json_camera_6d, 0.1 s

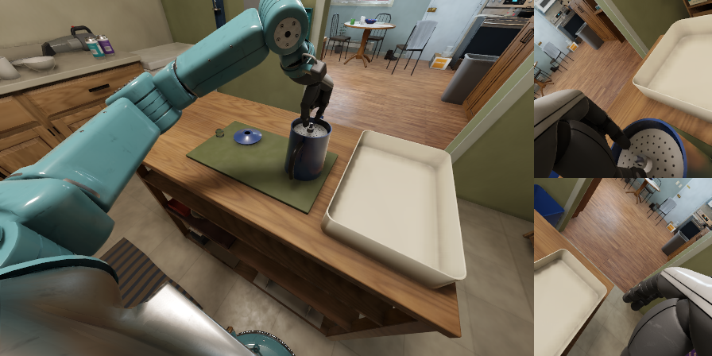R 360 -81 125, 0 69 72, 50 -63 60, 96, tips 15 -12 123, 21 106 124, 4 106 125. L 115 -151 454, 1 68 73, -76 48 -44, 15, tips 15 -26 125, 15 -68 126, 6 -43 72. Camera 1247, 0 -69 -72
{"right": {"position": [0.360, -0.081, 0.125], "rotation": [-0.867, -0.362, 0.344, 0.499, -0.628, 0.598], "gripper": 0.096, "thumb": [0.015, -0.012, 0.123], "index": [0.021, 0.106, 0.124], "middle": [0.004, 0.106, 0.125]}, "left": {"position": [0.115, -0.151, 0.454], "rotation": [0.645, 0.557, -0.523, -0.764, 0.476, -0.436], "gripper": 0.015, "thumb": [0.015, -0.026, 0.125], "index": [0.015, -0.068, 0.126], "middle": [0.006, -0.043, 0.072]}}

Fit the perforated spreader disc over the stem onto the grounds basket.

{"right": {"position": [0.360, -0.081, 0.125], "rotation": [-0.867, -0.362, 0.344, 0.499, -0.628, 0.598], "gripper": 0.096, "thumb": [0.015, -0.012, 0.123], "index": [0.021, 0.106, 0.124], "middle": [0.004, 0.106, 0.125]}, "left": {"position": [0.088, -0.176, 0.451], "rotation": [0.646, 0.557, -0.522, -0.764, 0.476, -0.436], "gripper": 0.029, "thumb": [0.015, -0.016, 0.125], "index": [0.015, -0.077, 0.125], "middle": [0.006, -0.043, 0.074]}}
